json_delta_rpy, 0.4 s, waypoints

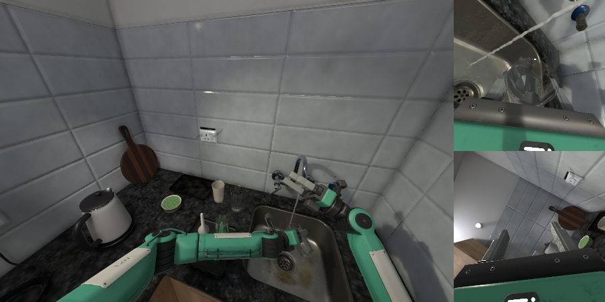R 577 -156 369, 43 84 33, 64 -3 -77, 76. L 601 -251 52, 57 -71 -41, -28 -64 72, 69. Base. Camera 146 8 697, 87 10 -47, 12 -99 0

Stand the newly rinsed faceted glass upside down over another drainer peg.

{"right": {"position": {"x": -81.0, "y": -37.1, "z": -49.1}, "rotation": {"roll": -10.9, "pitch": -15.3, "yaw": 3.7}}, "left": {"position": {"x": -26.8, "y": -8.2, "z": 29.8}, "rotation": {"roll": -19.3, "pitch": 15.0, "yaw": 0.4}, "grip": 0.46}, "base": {"forward": 0.1, "left": 0.1, "turn_left": 0.0}}
